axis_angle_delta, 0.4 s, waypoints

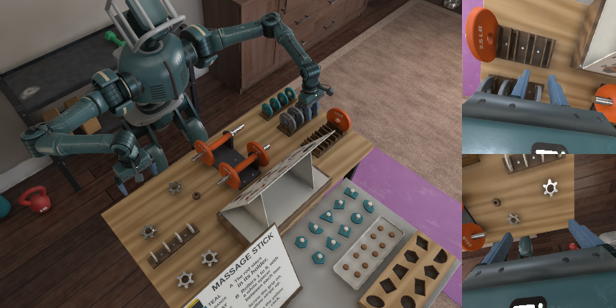R 389 -335 248, -2 0 -100, 0 -100 0, 110. L 552 404 165, 25 0 -97, 0 -100 0, 36. Base. Camera 1085 -508 1216, -46 39 -79, 67 74 -3

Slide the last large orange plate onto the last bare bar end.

right position: 0.0 0.0 0.0
left position: 2.9 14.2 -2.0; rotation: 0.09 -0.99 0.07 5.5
base: 0.0 0.0 0.0
